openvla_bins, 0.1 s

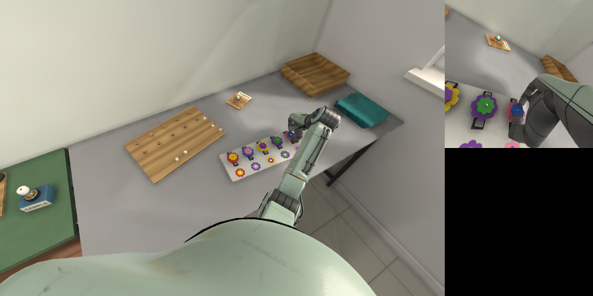R 322 -61 922, 0 59 81, -3 -81 59, 13, tips 22 33 129, 23 77 131, 8 54 76, -14 52 67. Base. Head 24 54. Camera 741, 0 -59 -81

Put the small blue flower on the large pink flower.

128 129 129 128 128 128 0 128 128 128 128 128 128 128 128 128 128 128 128 128 128 128 128 128
